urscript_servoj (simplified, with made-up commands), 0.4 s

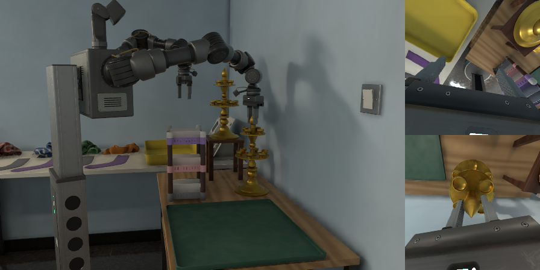R joints 108 13 -134 53 -67 38 -43, 677 -276 344, 0 0 -100, 11 99 0, 37. L joints 124 22 -125 84 -72 33 148, 587 243 438, 0 0 -100, 0 -100 0, 110. Torso joints 845. Base. Camera -354 -1553 545, 50 85 -16, 86 -51 0
right: servoj([1.8858, 0.2190, -2.3433, 0.9207, -1.1737, 0.6627, -0.7488])
right: rq_move(170)
left: servoj([2.1568, 0.3761, -2.1812, 1.4738, -1.2575, 0.5743, 2.5911])
left: rq_move(0)
set_torso([0.845])
set_base([0.000, 0.000, 0.0000])

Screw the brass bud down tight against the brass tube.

right: servoj([1.8866, 0.2163, -2.3452, 0.9175, -1.1749, 0.6660, -0.7497])
right: rq_move(255)
left: servoj([2.1569, 0.3774, -2.1814, 1.4743, -1.2572, 0.5739, 2.5905])
set_base([0.000, 0.000, 0.0001])
